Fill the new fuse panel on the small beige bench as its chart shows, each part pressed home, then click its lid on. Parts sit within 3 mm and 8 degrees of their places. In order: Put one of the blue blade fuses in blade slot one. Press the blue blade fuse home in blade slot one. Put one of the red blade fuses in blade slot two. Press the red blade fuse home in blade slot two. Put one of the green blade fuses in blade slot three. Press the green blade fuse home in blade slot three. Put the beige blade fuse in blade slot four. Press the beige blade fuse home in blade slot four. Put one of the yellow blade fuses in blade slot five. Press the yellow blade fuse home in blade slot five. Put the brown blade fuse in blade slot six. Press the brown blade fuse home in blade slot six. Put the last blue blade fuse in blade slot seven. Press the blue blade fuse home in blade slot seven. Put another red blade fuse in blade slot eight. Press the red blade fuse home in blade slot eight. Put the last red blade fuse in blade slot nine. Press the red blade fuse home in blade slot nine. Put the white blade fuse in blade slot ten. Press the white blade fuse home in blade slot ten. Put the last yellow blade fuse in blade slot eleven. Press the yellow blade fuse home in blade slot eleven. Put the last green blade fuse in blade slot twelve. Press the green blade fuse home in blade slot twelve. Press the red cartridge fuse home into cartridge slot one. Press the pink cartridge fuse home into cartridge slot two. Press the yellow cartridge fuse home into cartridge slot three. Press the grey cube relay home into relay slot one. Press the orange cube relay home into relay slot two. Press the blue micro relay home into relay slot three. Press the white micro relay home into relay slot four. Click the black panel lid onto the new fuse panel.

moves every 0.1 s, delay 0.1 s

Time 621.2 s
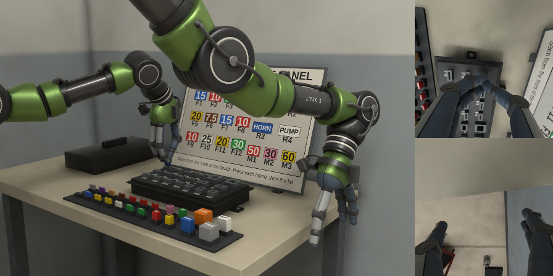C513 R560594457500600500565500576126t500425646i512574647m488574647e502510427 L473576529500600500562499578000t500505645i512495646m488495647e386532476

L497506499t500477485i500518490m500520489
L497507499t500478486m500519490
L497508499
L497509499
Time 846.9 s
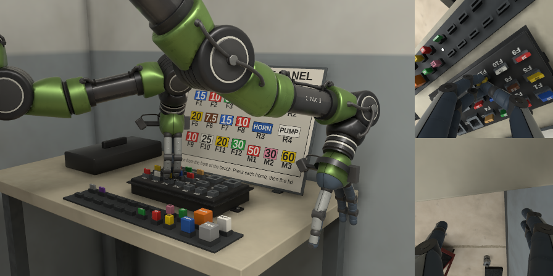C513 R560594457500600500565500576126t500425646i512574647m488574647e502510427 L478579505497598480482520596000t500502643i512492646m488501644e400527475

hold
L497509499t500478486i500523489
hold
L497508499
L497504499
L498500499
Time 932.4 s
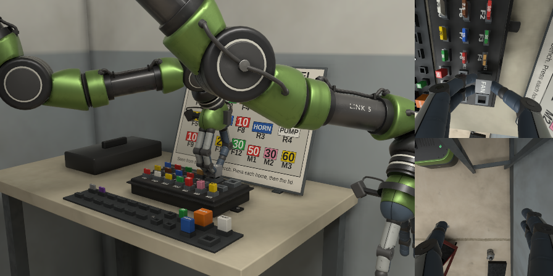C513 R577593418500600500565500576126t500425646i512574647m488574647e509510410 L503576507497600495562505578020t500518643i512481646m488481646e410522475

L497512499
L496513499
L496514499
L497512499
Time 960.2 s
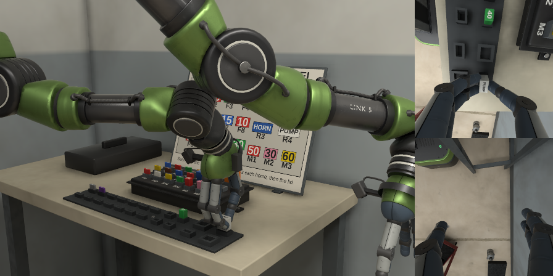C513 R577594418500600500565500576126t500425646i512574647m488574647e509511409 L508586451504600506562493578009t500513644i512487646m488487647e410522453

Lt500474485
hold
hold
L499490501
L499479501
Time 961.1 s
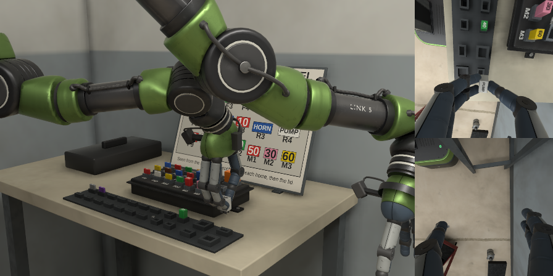C513 R577593418500600500565500576126t500425646i512574647m488574647e509511409 L508574452505600506562493578009t500512644i512487646m488487647e410523454

L498480545
L498490555499500502500
L498496561499500501500t500475487m500526487
L498499563499500501500
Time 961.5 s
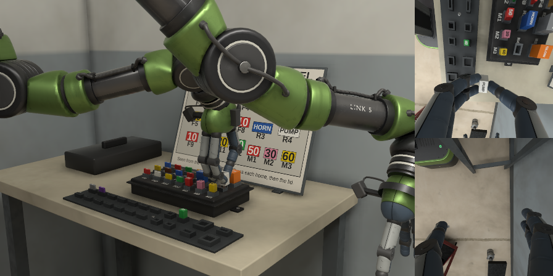C513 R577594418500600500565500576126t500425646i512574647m488574647e509511409 L507568467503600505562495578009t500512644i512487646m488487647e409523459

L498501558499500501500
L497503551499500501500
L498510536499500501500
L498516521
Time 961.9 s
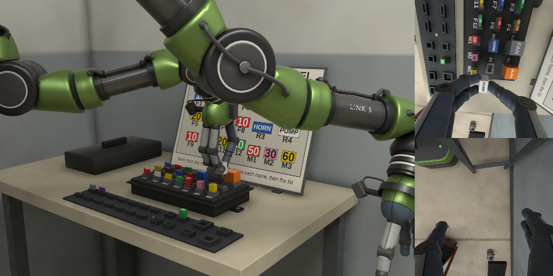C513 R577593418500600500565500576126t500425646i512574647m488574647e509511409 L507569487501600503562497578009t500512644i512487646m488487647e409524467

L498516510
L498512503
L498506501
hold
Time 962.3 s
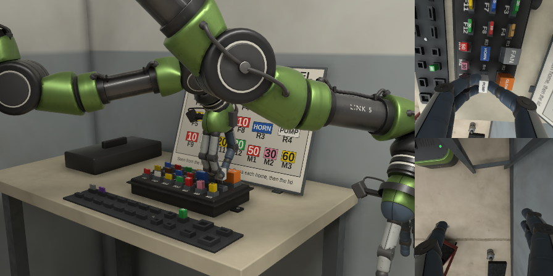C513 R577594418500600500565500576126t500425646i512574647m488574647e509511409 L507574490501600502562498578009t500512644i512487646m488487647e409524468

hold
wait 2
L499501500498500501500
L499502500497500502500
L499503500497500502500
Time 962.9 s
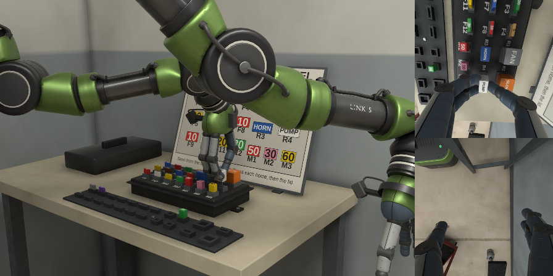C513 R577594418500600500565500576126t500425646i512574647m488574647e509511409 L507574490501600502562498578009t500512644i512487646m488487647e409524468

L499504500498500501500
L499504500
L499504499
L498505499t500476487i500525487m500527486
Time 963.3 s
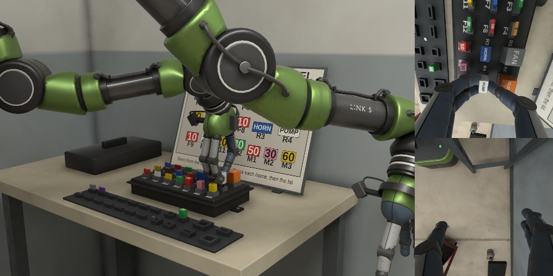C513 R577593418500600500565500576126t500425646i512574647m488574647e509511409 L507575490499600499562501578009t500512644i512487646m488487647e410523468

L498506499
L498507499
L498508499
L498509500
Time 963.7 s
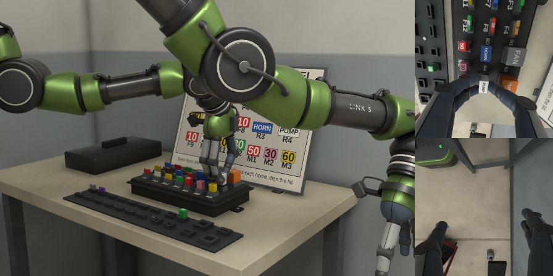C513 R577593418500600500565500576126t500425646i512574647m488574647e509511409 L507576489499600499562501578008t500513643i512487646m488487646e410523468

L497509500
L497510500
L497510499
L497511499t500473485i500523489m500524488
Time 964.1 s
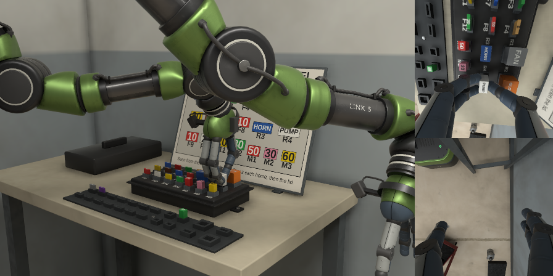C513 R577593418500600500565500576126t500425646i512574647m488574647e509511410 L507577489500600499562501578008t500513643i512487646m488487646e410523468

L497512499
L497513499
L497514499
L497512499
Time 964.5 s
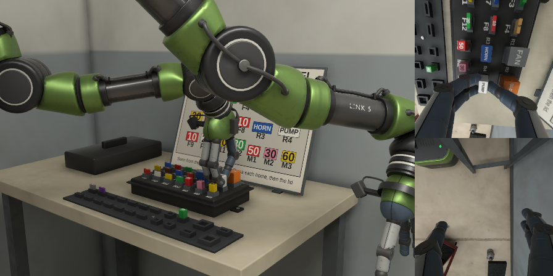C513 R577593418500600500565500576126t500425646i512574647m488574647e509510410 L507578489499600499562501578008t500512643i512487646m488487646e410523468

L497513499
hold
hold
hold
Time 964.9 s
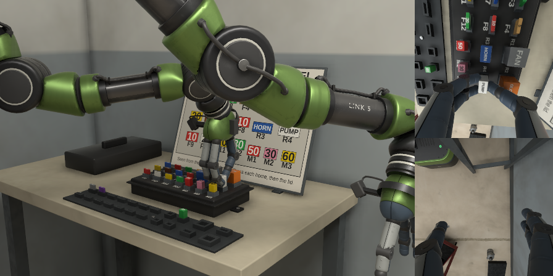C513 R577593418500600500565500576126t500425646i512574647m488574647e509510410 L507578490500600499562501578008t500512643i512487646m488487646e410523468

L497508499
L497504500
L498501500
L498499500
L498497500
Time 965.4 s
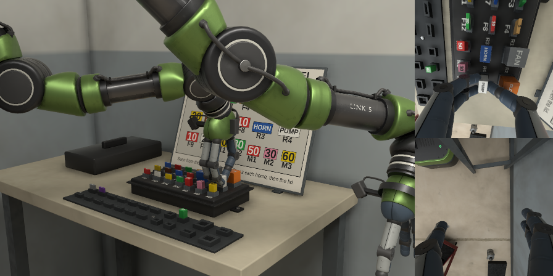C513 R577594418500600500565500576126t500425646i512574647m488574647e509511409 L507577490499600499562501578008t500512643i512486646m488486646e410523468

L498496500
hold
hold
hold
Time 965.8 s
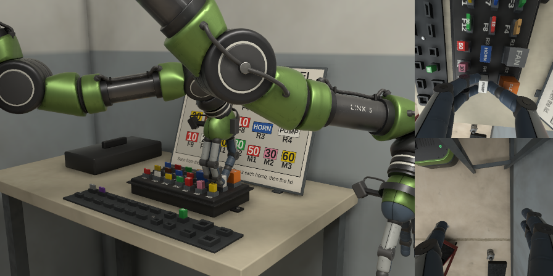C513 R577593418500600500565500576126t500425646i512574647m488574647e509511409 L507577490499600499562502578009t500512643i512486646m488486646e410523468

Lt500486494i500513495m500513495
Lt500499500i500501500m500501500
Lt500501500i500499500m500499500
Lt500502500i500497500m500497500
Lt500502499i500498499m500498499
hold
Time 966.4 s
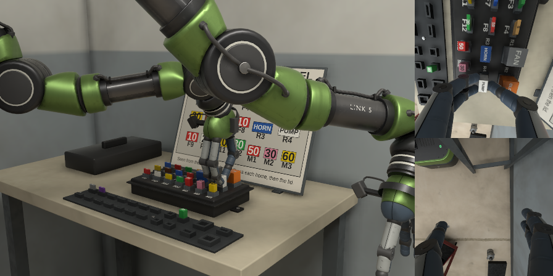C513 R577593418500600500565500576126t500425646i512574647m488574647e509511409 L507577490499600499562501578014t500515644i512484647m488484647e410523468

hold
Lt500501501i500498500m500498500
L499494500t500502501
L498485500t500503502
L497476501
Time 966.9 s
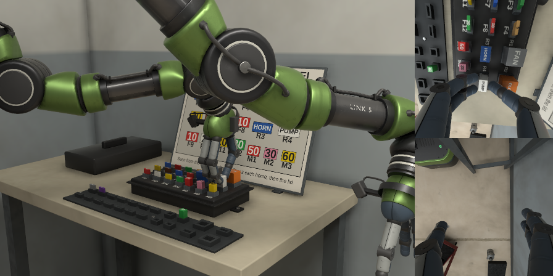C513 R577593418500600500565500576126t500425646i512574647m488574647e509511409 L507575490499600499562501578019t500517644i512482646m488482646e410523468

L495473504t500503501
L489477512500497500500
L480483523500492500500
L472490533499487500500t500506500i500495500m500495500
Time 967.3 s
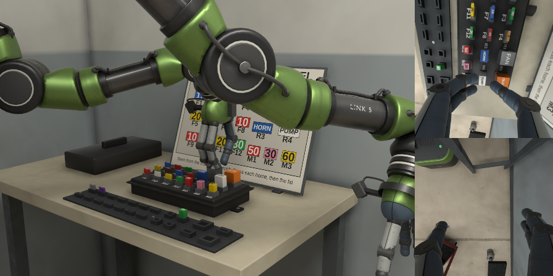C513 R577593418500600500565500576126t500425646i512574647m488574647e509511409 L504567493499600499560501580022t500520645i512481646m488481646e409524469

L467495540499484500500
L465498543499482500500
L464499544500481500500
L464499544500480500500m500499500
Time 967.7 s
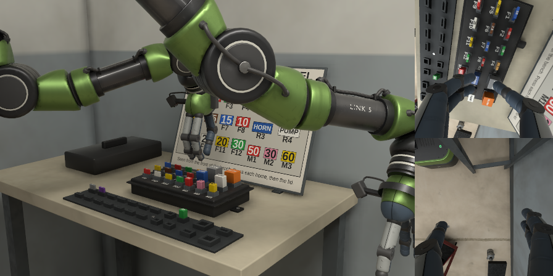C513 R577593418500600500565500576126t500425646i512574647m488574647e509511409 L493566507500600498543502590031t500525645i512477646m488477647e403526473

L463500544500479501500
L464499544500478500500
L464500545500478500500
L463499545500477500500
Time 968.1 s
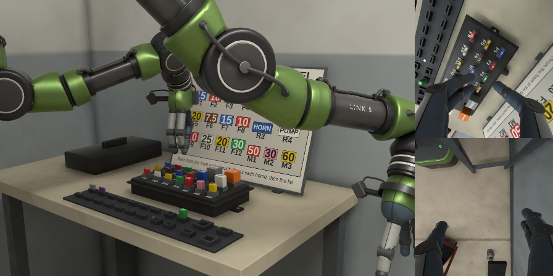C513 R577593418500600500565500576126t500425646i512574647m488574647e509511409 L483566520500600498522502597032t500525645i512476646m488476647e399528476

L464499545500477500500
L463499544500477501500
L464500544500477501500
L464500544499476500500
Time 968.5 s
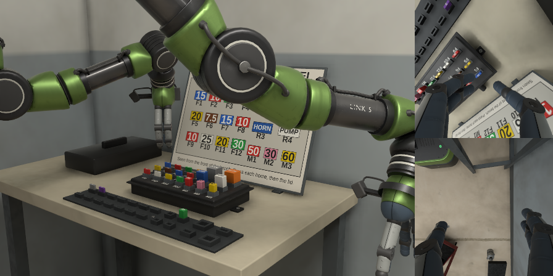C513 R577593418500600500565500576126t500425646i512574647m488574647e509511409 L469566536501600497493503600032t500525645i512476646m488476647e395528481

L464499544499476500500
L463499544500476500500
L463499544500477500500
L463499544500477500500
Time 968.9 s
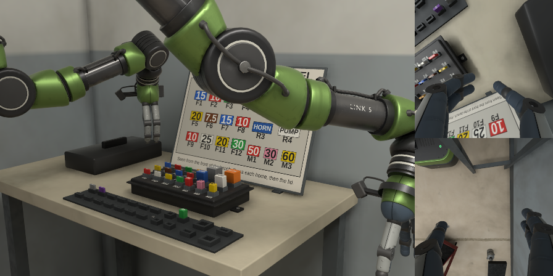C513 R577593418500600500565500576126t500425646i512574647m488574647e509511409 L457566551502600497466504594032t500525645i512476646m488476647e394528486

L464499544500478500500
L464500545500478501500
L464500545500479501500
L463499545500480500500
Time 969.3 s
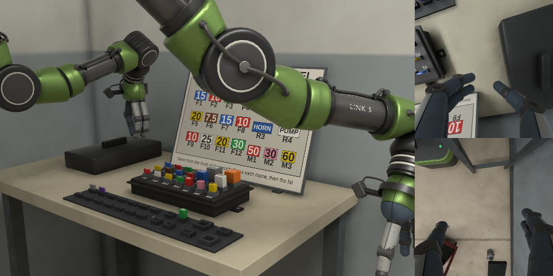C513 R577593418500600500565500576126t500425646i512574647m488574647e509511409 L446566566503600497443504582032t500525645i512476646m488476647e393526494

L463499544500481500500
L464500543500481500500
L465501541500483500500
L470503536500486500500
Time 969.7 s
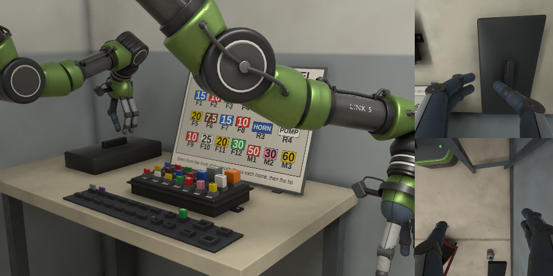C513 R577593418500600500565500576126t500425646i512574647m488574647e509511409 L435566579504600497428505569032t500525645i512476646m488476647e393523500

L477507528
L485509518
L491508509
L496506503
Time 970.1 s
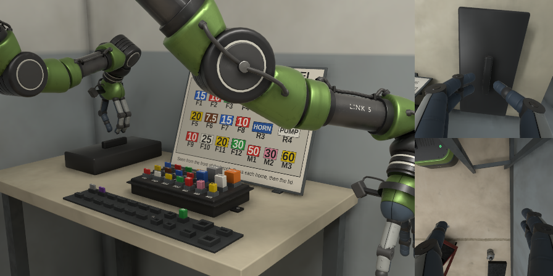C513 R577593418500600500565500576126t500425646i512574647m488574647e509511409 L428569588504600497422505562032t500525645i512476646m488476647e392521507

L498503500
hold
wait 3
L498503499
L498507499
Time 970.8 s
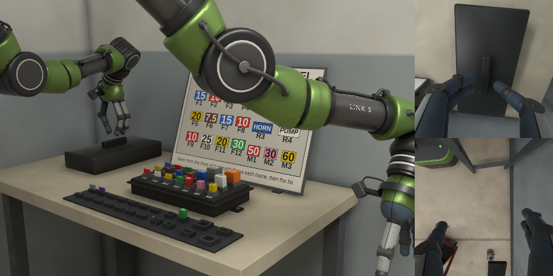C513 R577593418500600500565500576126t500425646i512574647m488574647e509511409 L428570588504600497422505562032t500525645i512476646m488476647e391521507

L498512499
L498516500t500497500i500503500m500503500
L498516500t500493498i500506498m500506498
L498514500t500498500i500503500m500503500
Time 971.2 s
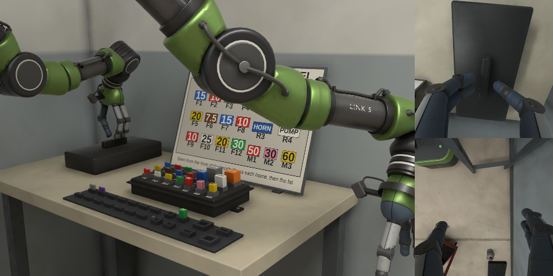C513 R577593418500600500565500576126t500425646i512574647m488574647e509511409 L427573588504600497422505562031t500525645i512477646m488477647e391521507

L499510500t500497500i500503500m500504500
L499507499t500497500i500502500m500502500
Lt500483494i500513496m500513496
Lt500498500i500502500m500502500
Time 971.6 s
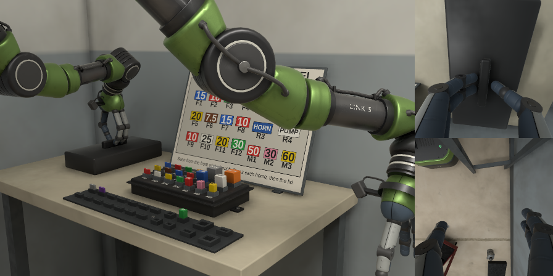C513 R577593418500600500565500576126t500425646i512574647m488574647e509511409 L427578588504600497422505562021t500519644i512481646m488482646e391521506

Lt500488496i500510497m500511497
L499499500t500489496i500510497m500510497
Lt500478488i500519492m500519492
Lt500473483i500523489m500523488
Lt500473483
Lt500472483i500525488m500525488
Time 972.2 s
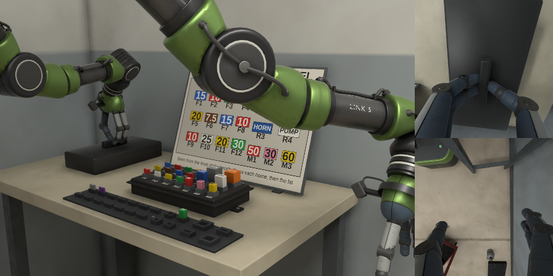C513 R577593418500600500565500576126t500425646i512574647m488574647e509511409 L427578588504600497422505562010t500513642i512486645m488486645e391521506

hold
hold
L499493499
L499485499
L498472499
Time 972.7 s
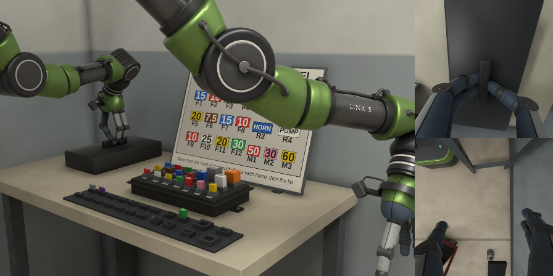C513 R577593418500600500565500576126t500425646i512574647m488574647e509511409 L427577588504600497422505562009t500513642i512486645m488486645e391521506

L498461497
L497455492500505500500
L496455483500510500500
L494462472500515500500
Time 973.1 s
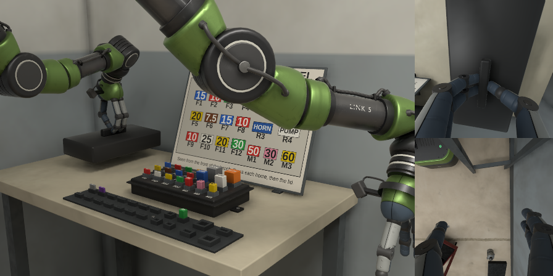C513 R577593418500600500565500576126t500425646i512574647m488574647e509511409 L427565587504600497423505564009t500513642i512486645m488486645e391522505

L493471462499517500500
L493483454499519500500
L494491450500520500500
L500497448500521500500t500473484m500526487
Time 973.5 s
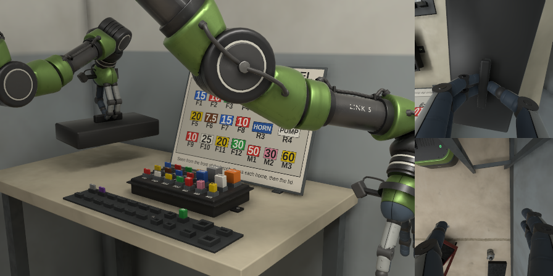C513 R577593418500600500565500576126t500425646i512574647m488574647e509511409 L425556574503600496438505578009t500513642i512486645m488486645e386528494

L507499449500521500500
L516499451499522500500
L522499453499522500500
L528499456499523500500
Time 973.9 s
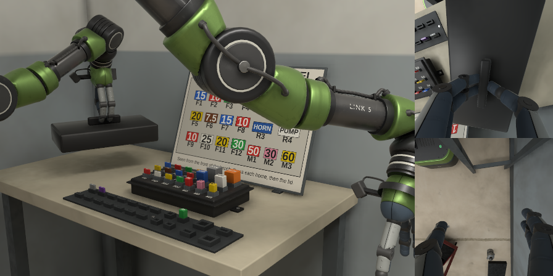C513 R577593418500600500565500576126t500425646i512574647m488574647e509511409 L429555557502600496459504591009t500513642i512486645m488486645e381532483

L532500459500524500500
L535499461500524500500
L537499463500524500500
L538499465499524499500
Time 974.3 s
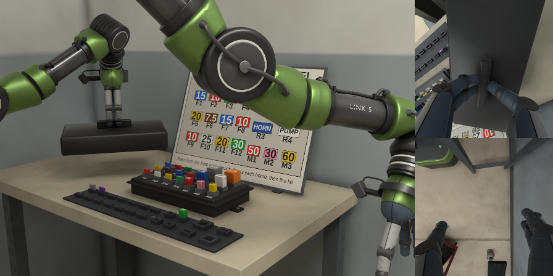C513 R577593418500600500565500576126t500425646i512574647m488574647e509511409 L440556544500600496485504599009t500513642i512486645m488486645e381533478

L539499466499524499500
L540499467499523499500
L540499467500523499500
L540499467500523499500
